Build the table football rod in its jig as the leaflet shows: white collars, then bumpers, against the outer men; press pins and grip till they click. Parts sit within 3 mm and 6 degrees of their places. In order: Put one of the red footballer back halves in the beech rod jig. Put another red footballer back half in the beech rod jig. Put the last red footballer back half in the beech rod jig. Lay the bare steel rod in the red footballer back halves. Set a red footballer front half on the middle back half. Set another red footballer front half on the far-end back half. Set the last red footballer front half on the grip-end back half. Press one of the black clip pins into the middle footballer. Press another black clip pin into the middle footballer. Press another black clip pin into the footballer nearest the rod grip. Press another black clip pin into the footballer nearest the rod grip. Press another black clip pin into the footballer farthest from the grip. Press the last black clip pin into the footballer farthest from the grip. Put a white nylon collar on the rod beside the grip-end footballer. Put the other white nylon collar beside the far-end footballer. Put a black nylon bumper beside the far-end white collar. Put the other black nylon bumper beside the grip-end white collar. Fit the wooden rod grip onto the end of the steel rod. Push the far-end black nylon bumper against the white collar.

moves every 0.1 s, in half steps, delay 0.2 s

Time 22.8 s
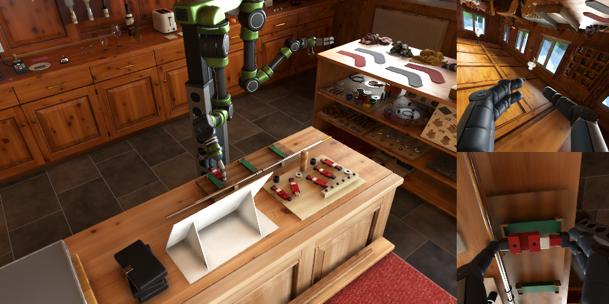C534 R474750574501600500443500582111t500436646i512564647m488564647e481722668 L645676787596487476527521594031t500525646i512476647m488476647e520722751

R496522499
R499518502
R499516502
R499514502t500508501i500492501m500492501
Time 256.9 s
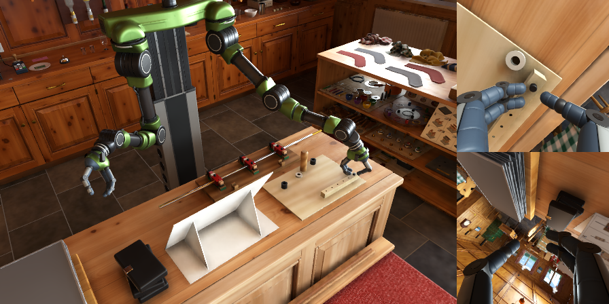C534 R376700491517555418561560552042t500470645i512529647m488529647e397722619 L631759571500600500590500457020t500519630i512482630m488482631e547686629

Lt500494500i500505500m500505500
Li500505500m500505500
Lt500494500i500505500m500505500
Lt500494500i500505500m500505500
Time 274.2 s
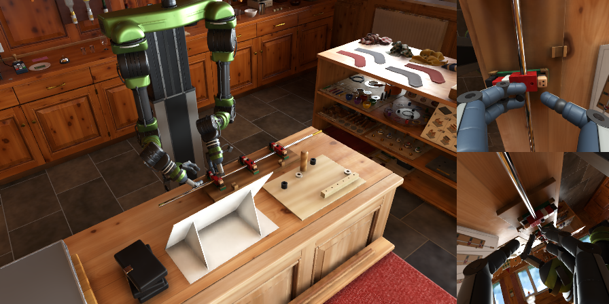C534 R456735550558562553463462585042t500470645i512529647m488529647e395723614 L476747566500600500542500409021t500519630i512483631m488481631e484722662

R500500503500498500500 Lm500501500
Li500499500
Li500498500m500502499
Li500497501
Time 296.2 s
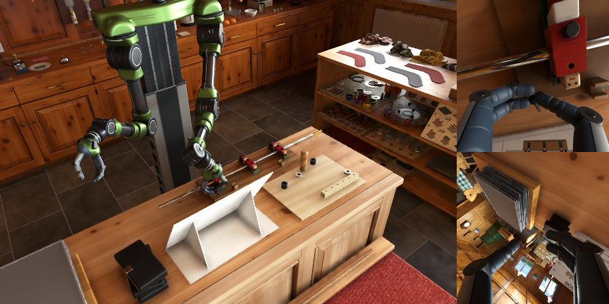C534 R359701514511559420555564554042t500470645i512529647m488529647e383722641 L472760553500600500596500528002t500510629i512494629m488489631e465698634

L485468506452490497500
L477460518432484497500
L468450526417478501500
L458450536408472504500
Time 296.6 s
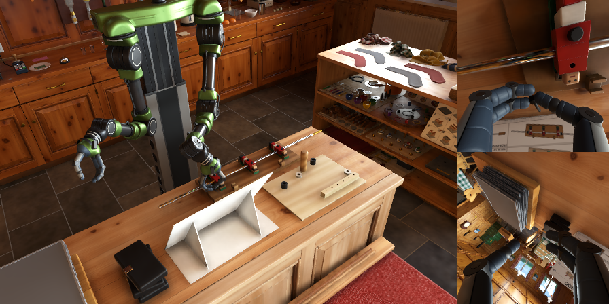C534 R359701514511559420555564554042t500470645i512529647m488529647e383722641 L470755552502598482595504531002t500510629i512494629m488489631e464704640

L452454542405468507500
L445460547404466511500
L443466547405466517500
L444468546412470525500
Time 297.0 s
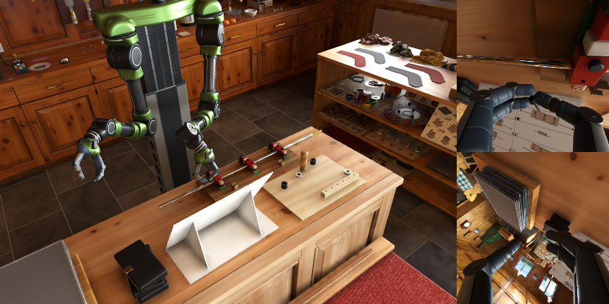C534 R359701514511559420555564554042t500470645i512529647m488529647e383722641 L464747556507578438589523539002t500510629i512494629m488489631e464716663

L448470544423474527500
L455474537435480527500
L466480529449486525500
L479486519467492518500
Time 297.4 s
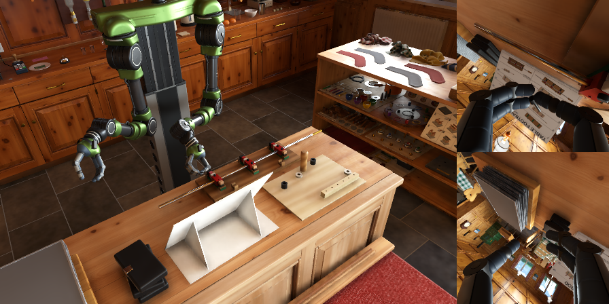C534 R359701514511559420555564554042t500470645i512529647m488529647e383722641 L455742562513542410578551536002t500510629i512494629m488489631e467721683

L489492512
hold
hold
hold
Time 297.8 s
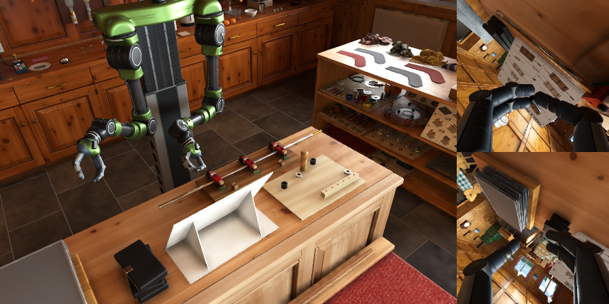C534 R359701514511559420555564554042t500470645i512529647m488529647e383722641 L451739565514527405572564529002t500510629i512494629m488489631e469722689

hold
B502503500
B506514500
B511528501
B516540501
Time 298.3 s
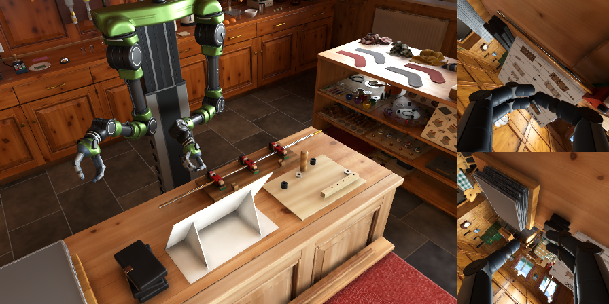C534 R360701514511559420555564554042t500470645i512529647m488529647e383722641 L451739565514527405572564529002t500510629i512494629m488489631e469722690

B520548501
B521552501
B520550501
B518543501
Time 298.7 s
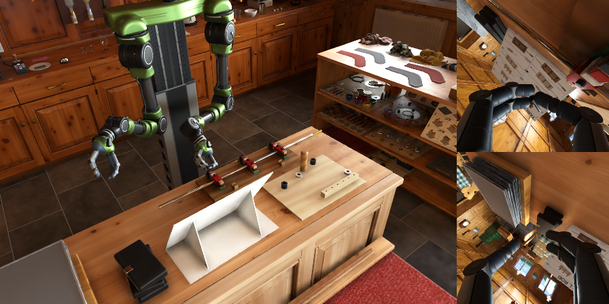C534 R377700518511558420555564554042t500470645i512529647m488529647e400722645 L468739569515526405571564529002t500510629i512494629m488489631e486722694

B513532501
B507518501
hold
hold
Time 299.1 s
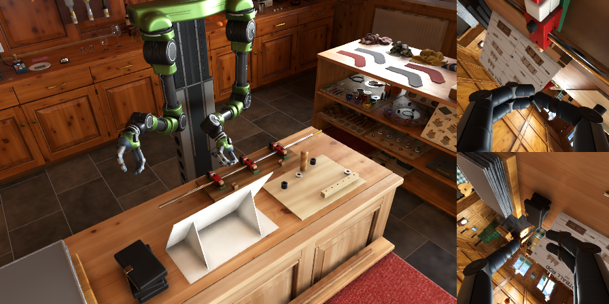C534 R399700522511559420554564554042t500470645i512529647m488529647e420722649 L490739573515527405571564529002t500510629i512494629m488489631e506722698

hold
L500500500500498500500
hold
hold
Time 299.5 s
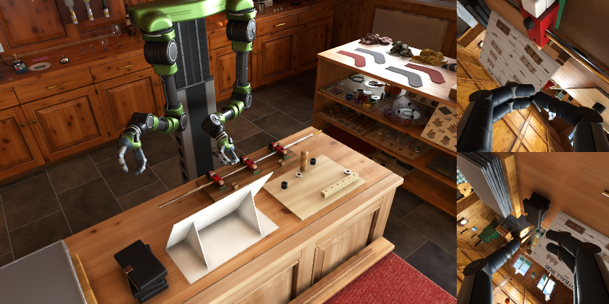C534 R398701522512559420555564554042t500470645i512529647m488529647e422722649 L489739573515527405572564529002t500510629i512494629m488489631e507722699

hold
hold
hold
hold
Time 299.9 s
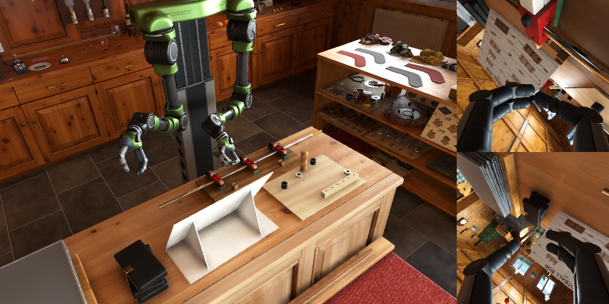C534 R400701522511559420555564554042t500470645i512529647m488529647e422722649 L491739573516527405571564530002t500510629i512494629m488489631e507722698

hold
hold
L500490497488494506500
L498480489476488515500
